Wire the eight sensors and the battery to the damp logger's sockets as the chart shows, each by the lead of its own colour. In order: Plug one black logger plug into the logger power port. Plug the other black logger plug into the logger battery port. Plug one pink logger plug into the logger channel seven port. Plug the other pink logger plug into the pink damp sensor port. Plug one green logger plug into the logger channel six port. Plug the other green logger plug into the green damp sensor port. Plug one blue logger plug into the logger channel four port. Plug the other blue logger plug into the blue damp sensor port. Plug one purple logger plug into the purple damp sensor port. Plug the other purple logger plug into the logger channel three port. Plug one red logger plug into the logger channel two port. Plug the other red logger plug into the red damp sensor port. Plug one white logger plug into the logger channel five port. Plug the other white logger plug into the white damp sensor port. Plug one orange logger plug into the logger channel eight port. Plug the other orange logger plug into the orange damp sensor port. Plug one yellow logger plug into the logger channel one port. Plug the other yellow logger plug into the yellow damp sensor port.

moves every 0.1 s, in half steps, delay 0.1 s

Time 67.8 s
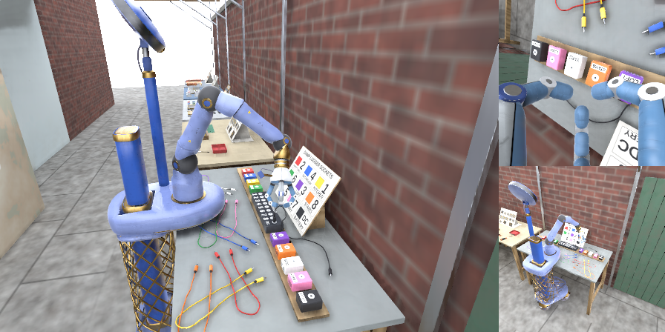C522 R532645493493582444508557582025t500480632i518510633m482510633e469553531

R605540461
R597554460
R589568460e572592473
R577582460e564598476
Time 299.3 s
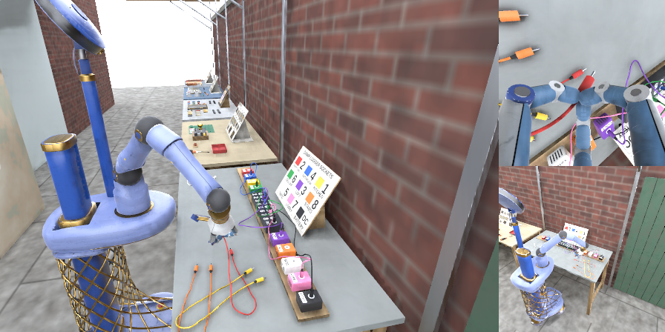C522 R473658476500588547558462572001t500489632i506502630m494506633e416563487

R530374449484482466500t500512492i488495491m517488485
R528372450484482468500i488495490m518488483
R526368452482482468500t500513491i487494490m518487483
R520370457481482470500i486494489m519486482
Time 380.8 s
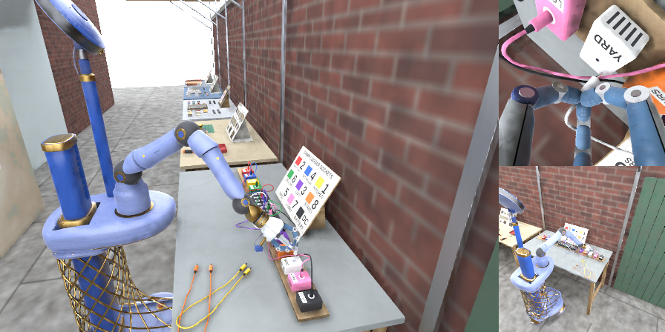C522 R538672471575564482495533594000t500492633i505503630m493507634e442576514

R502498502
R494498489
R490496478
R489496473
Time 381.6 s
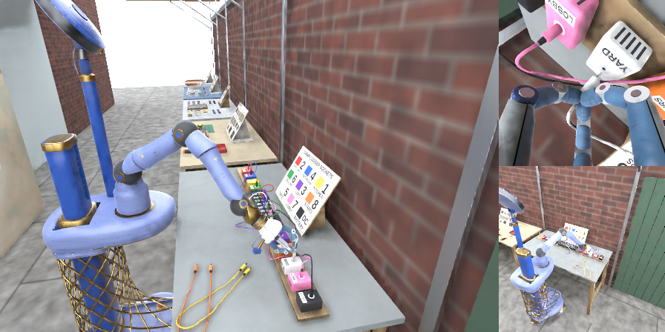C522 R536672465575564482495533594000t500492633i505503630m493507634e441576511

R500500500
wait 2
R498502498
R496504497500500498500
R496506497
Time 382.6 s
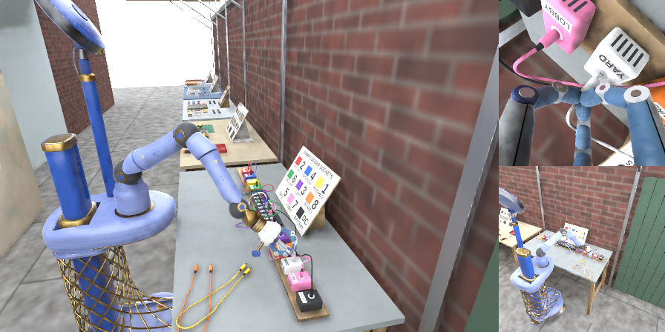C522 R536674465576563483495532595000t500492633i505503630m493507634e442577511

R500506500m514489487
Rt500513491i489493491m516488485
Rt500514489i487492489m517487483
Ri487492488m518487482
hold
R500504500
R500506500
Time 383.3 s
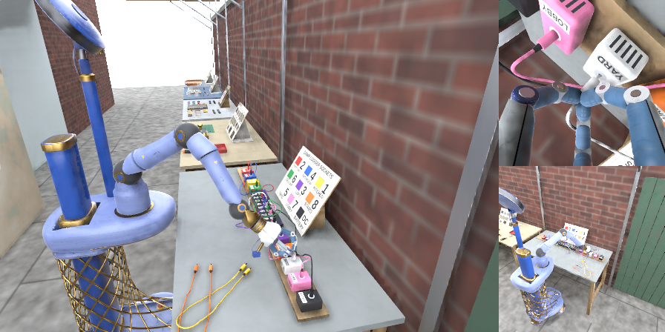C522 R536674465576563482495532595000t500492633i505503630m493507634e442577511

R500510500
R500514500
R500516500
R500518500
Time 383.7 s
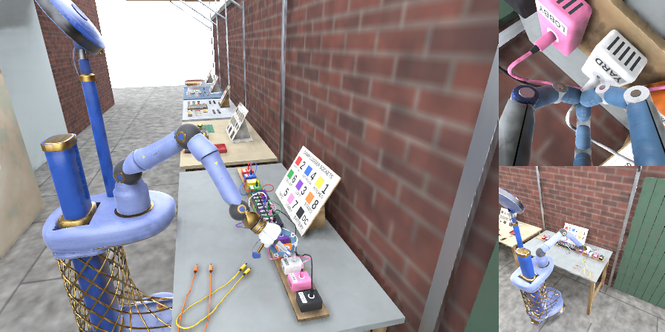C522 R536675465576562482495532595000t500492633i505503630m493507634e443579512

R500522500
R500524500
R500522500t500515489
Ri487492489
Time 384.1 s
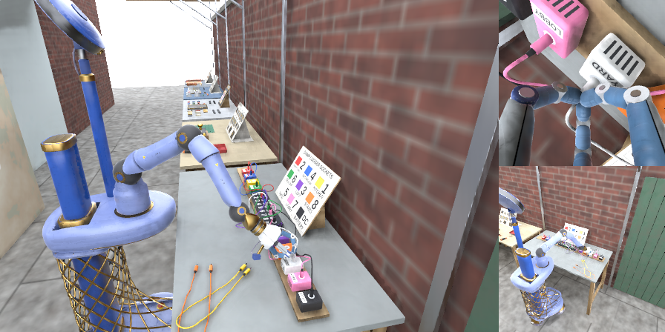C522 R536677465576562482495533594000t500492633i505503630m493507634e444580512

hold
hold
R500508500
R500500500m518487483
R500498500t500510492i492495493m513490487
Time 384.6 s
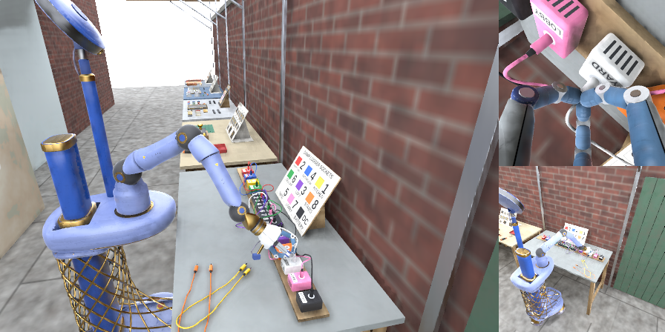C522 R536677465576563482495532594000t500492633i505503630m493507634e444580512

Rt500500497i501500499m503496495
Rt500494499i507504502m495501498
Rt500493500i508504503m493501499
Rt500493501i507504503m493501500
R500500500t500497500m496501500
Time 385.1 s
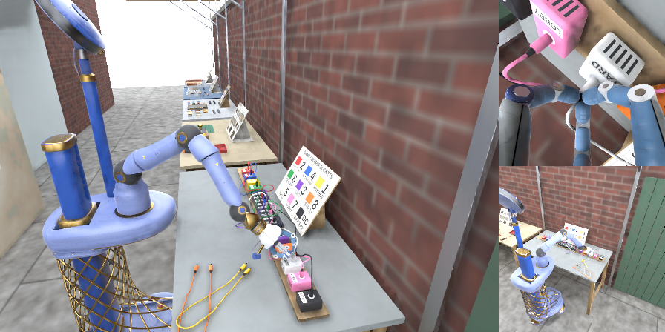C522 R536676465576563482495532595011t500486633i511506632m488507632e443579512

Rm499501500
Rt500498500i503502500m498502500
Rt500496500i504503500m496503500
Ri505503500
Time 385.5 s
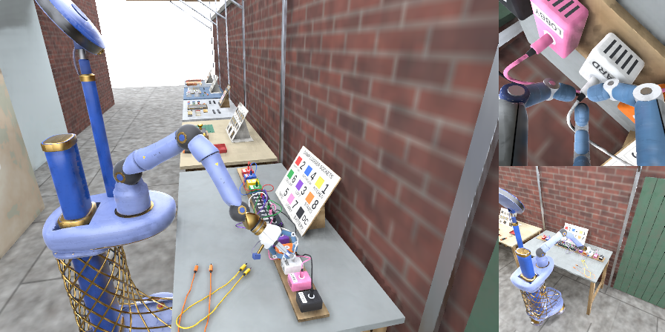C522 R536676465576563482495532595019t500482633i514508632m485509632e443579512

Rm497502501
Rt500499500i505503501m498501501
R496494501i505503502m498501501
R491486502i505503502
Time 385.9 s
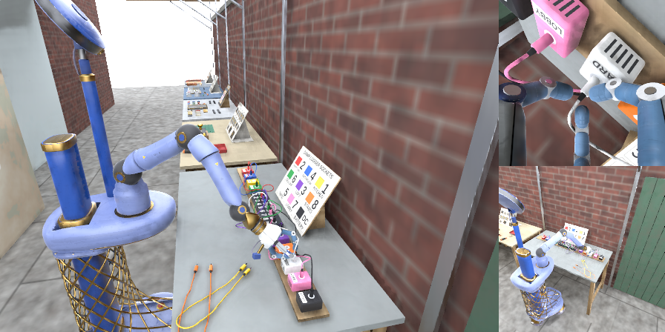C522 R535676465576563482495532595024t500480632i517510631m482510633e443578512

R483470503502500500500i504502502
R473456503506502501500i500500501
R457444500517504505500i498499500m499500500
R447440500526506511500m500499500
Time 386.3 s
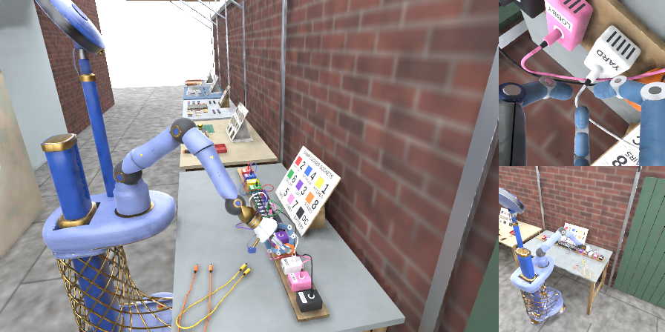C522 R531669466575564484496529596027t500479633i520512633m481511633e439573511

R446442496530508514500m501499500e428444453
R448450494532508514500e453458489
R444462493535508517500m501500500
R435466489543512522500
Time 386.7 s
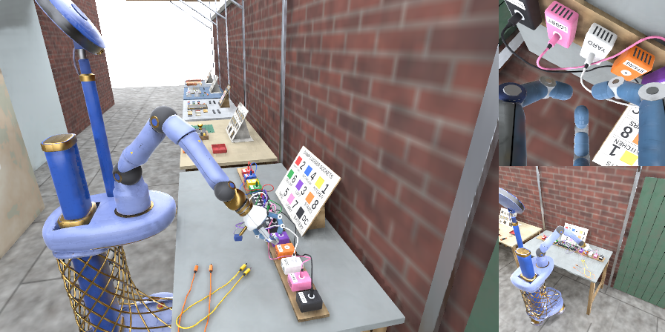C522 R518657465567574497501503600025t500479633i518511633m482510633e424559505

R424468483547516529500
R420474483548520534500
R418482480548522536500
R418494480544520537500
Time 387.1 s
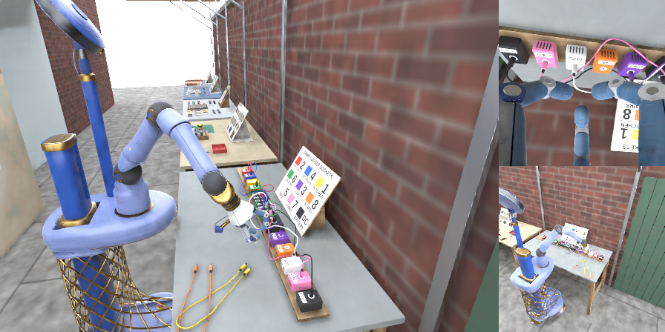C522 R500651462550585516519472594025t500479633i518511633m482510633e422557506

R420504481541520539500
R424514481541522541500
R426526482538522544500
R430536484534522545500
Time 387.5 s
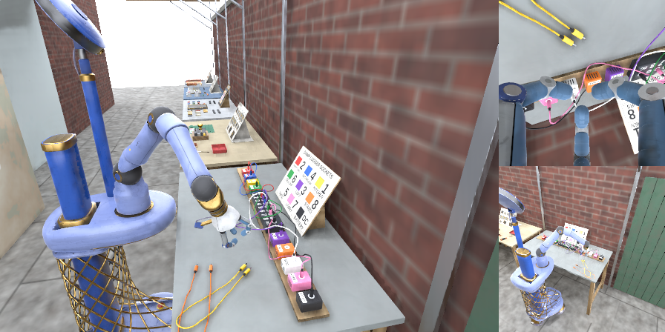C522 R485653459531589533542456580025t500479633i518511633m482510633e424561501

R435546489532522547500
R438560494529522548500
R443572497525520548500
R453578503519516540500
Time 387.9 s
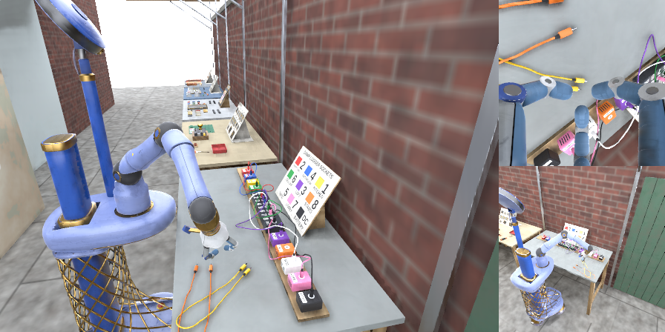C522 R469666458505586551572462558025t500479633i518511633m482510633e433576491

R458578504514514531500
R468570506508510520500
R478556508504504511500e507530487
R488536508
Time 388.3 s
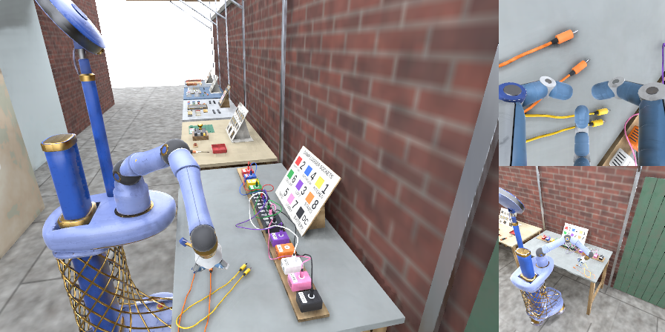C522 R461681459494582557581471550025t500479633i518511633m482510633e436587487

R493522505500500502500
R498510502
hold
hold
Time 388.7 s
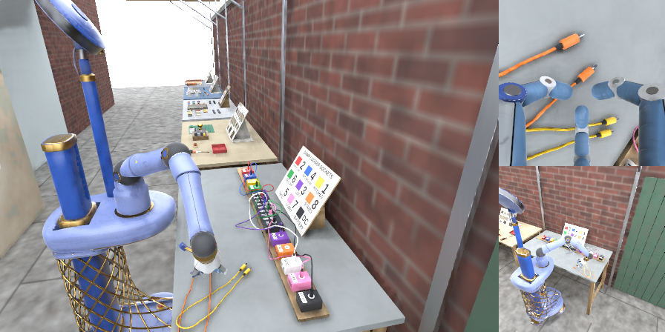C522 R460684460494582557582471550025t500479633i518511633m482510633e437588487

R500500502
R500508510500502500500
R499518518
R499528526500502500500
R499534528500504500500
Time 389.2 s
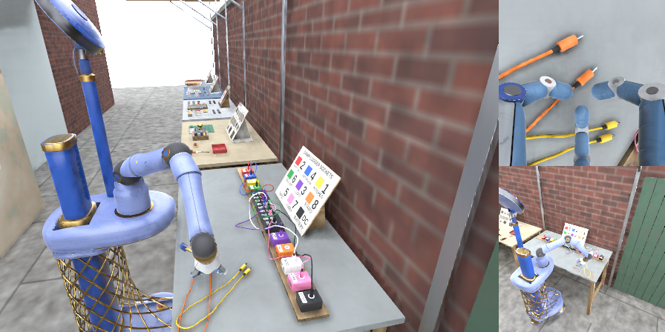C522 R460687464494582557582471549025t500479633i518511633m482510633e438588488

R498532520
R498526510
R499520506
R502512502t500502500i497498500m503498500
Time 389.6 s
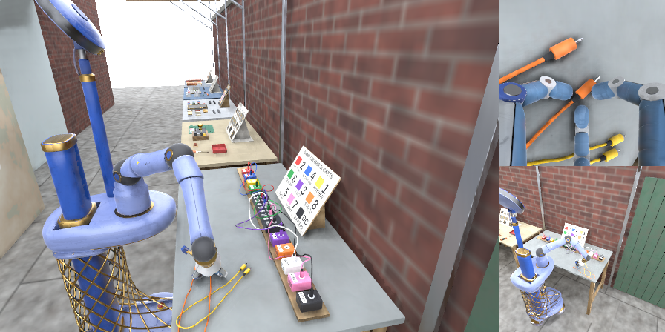C522 R460693467495582557583471548025t500480632i518511633m482510633e439590489

R502510500t500504501i495497500m505497500
R502510500t500504501
R504510503t500504501i495497500m505497500
Rt500504501i495497500m504497500
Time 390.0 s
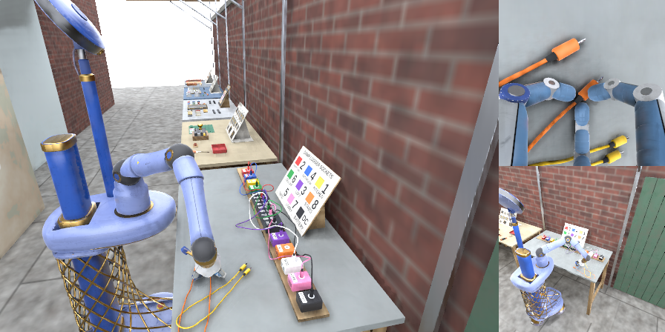C522 R459693466494582556583473548014t500484632i513508633m487508633e439590489

Rt500504501i498498500m504497500
Rt500504500i500499500m505497500
Rt500505500m500500499
Rt500505500
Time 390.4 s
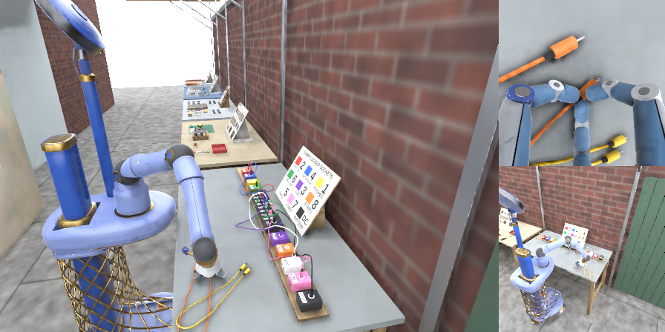C522 R460694466495582557583472548009t500489633i514507633m490506633e439590489

R500504502t500502498i496498498m504497497
R501498504t500502497i494496496m506495496
R501486504
R500474502i496498498m505497497
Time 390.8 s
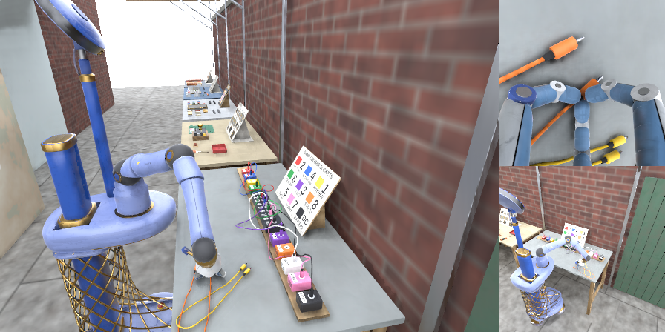C522 R460693467495582557583471548005t500489632i510505630m491505632e439589489

R498460498t500503498i497499499m506496496
R500450498t500504498
R500456500t500505497i497498499m507495495
R500468502i496498498m508495494
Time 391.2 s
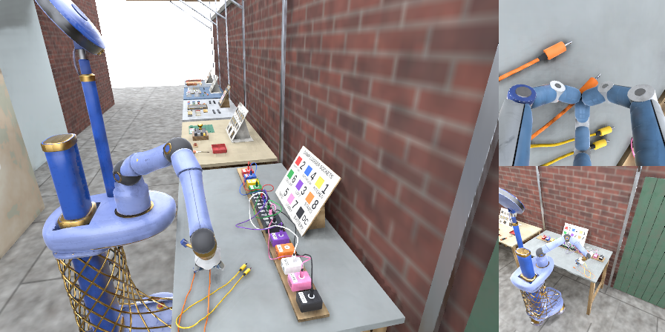C522 R460684467495582557583471548003t500490632i508504629m492506632e438585491

R500484500t500506496m509494493
R500494500i496498498m509493493
Rt500507496m510493493
Rt500508495i495498497m511492492
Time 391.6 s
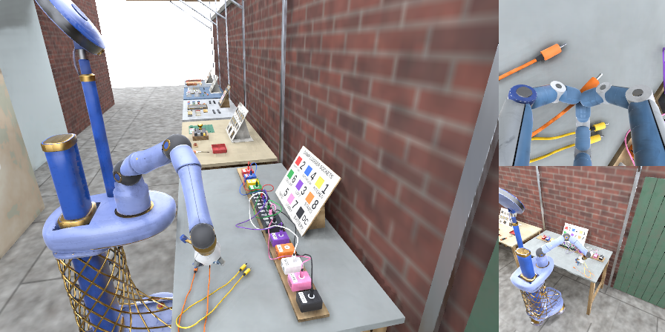C522 R460681467495582557583471548001t500490632i506503629m492506633e437582492

Ri494497497m512492491
R498500510497498495500t500509494i493496496m512491490
R497498524492496488500i493496495m513490489
R496494544485492481500
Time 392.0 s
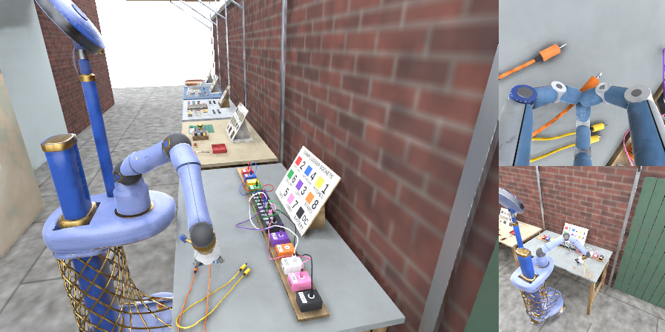C522 R460681469498583555581469550001t500491633i506503629m493506633e436579494

R494490562481490472500t500511492i492496493m514490487e468418551
R491488578476486467500t500512492i491495493m515489487e452406560
R489488590470484464500i490495492m516489486e440406568
R488488595466482467500t500512491i489494491m517488485e431414570
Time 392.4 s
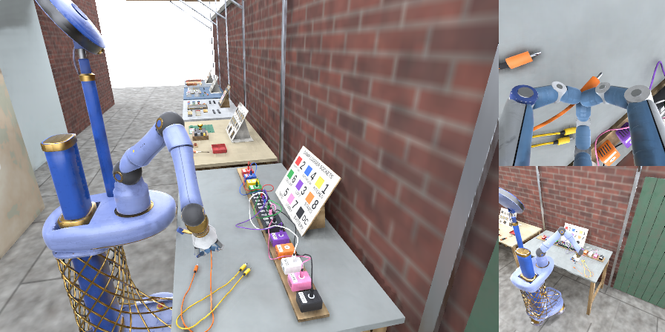C522 R459680485515590540566461564000t500491633i506503630m493506634e427560507

R488488595465480473500t500513490i488493490m517488483
R490488596467480483500t500514490m518487483
R493486598469478494500t500514489i487493489m518487482
R499486600466474506500t500513491i489494491m517488485
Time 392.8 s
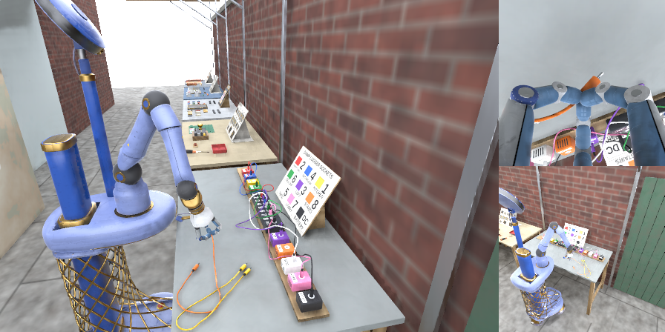C522 R457677506524595520549471582000t500492633i506503630m493506634e413547522

R502488596465474514500t500511491i490495492m515489486
R505488593465474512500t500512491i489494492m516488485
R506488587464474507500i490494492
R506488583461474501500t500513490i488493490m517487483e466506616
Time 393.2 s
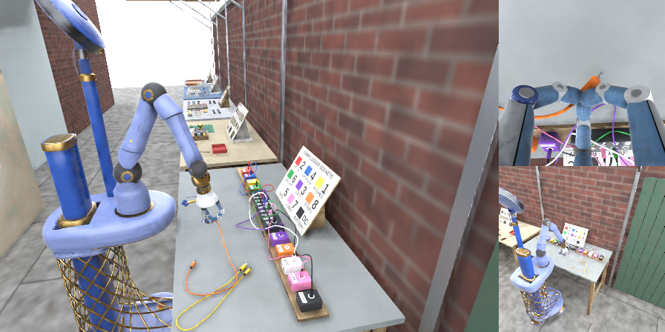C522 R457675522515599500535494593000t500492633i506503630m493506634e408545538

R507488581460472494500t500514489i487493489m519487482
R508488577460474486500
R512486576459474480500e419550657
R519482573461476472500e400572662
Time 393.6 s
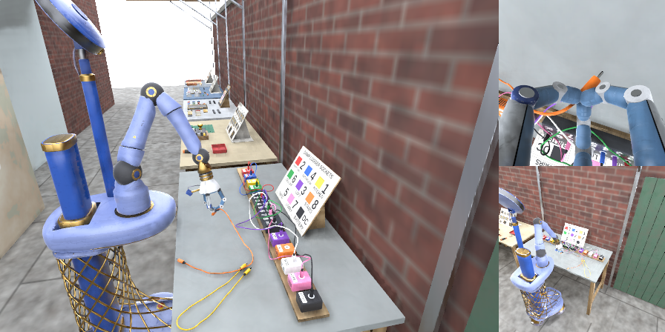C522 R460672540526592472515524596000t500492633i506503630m494507634e394551572

R530476567466478465500e390588646
R543470551475484459500e405590612
R559462534484490456500e436578577
R575456512493494460500e479554545
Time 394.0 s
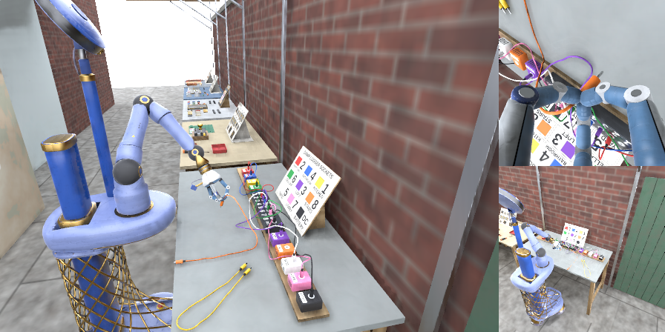C522 R470664551555574461513539591000t500492633i506503630m494507634e375568596

R589454493500498467500e526520513
R599456474502500478500
R610466460
R611482452501500496500
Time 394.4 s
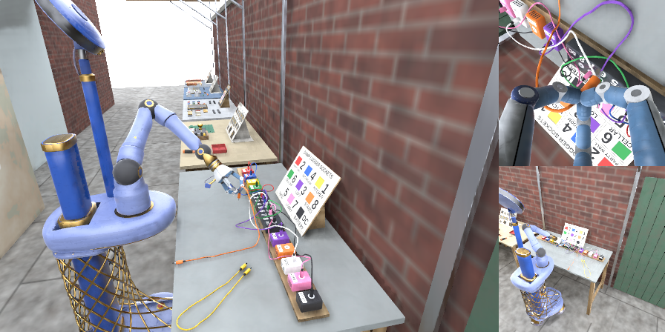C522 R491655547566564461519536591000t500492633i506503630m494507634e387569596

R612500446
R604520449
R592538459
R570550475
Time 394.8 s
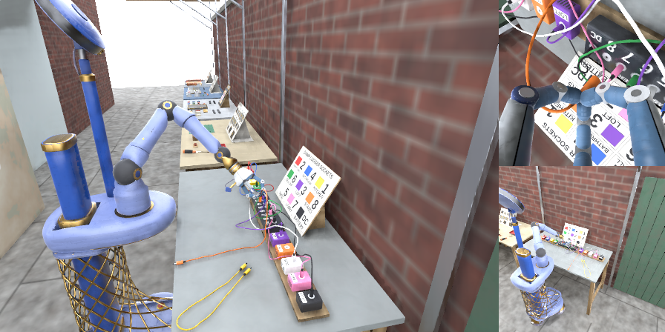C522 R514658537567563461519536591000t500492633i506503630m494507634e410572588

R547552489
R527544497
R514532501
R508518502t500513490i488493490m517487483
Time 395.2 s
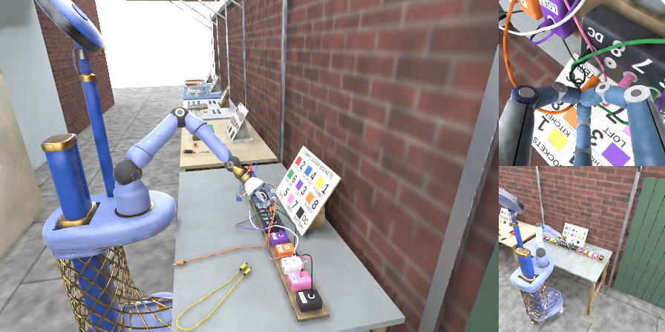C522 R521667536567563461519536591000t500492633i506503630m494507634e419579587

R504508503t500511492i491495493m514489487
R500502500
hold
hold
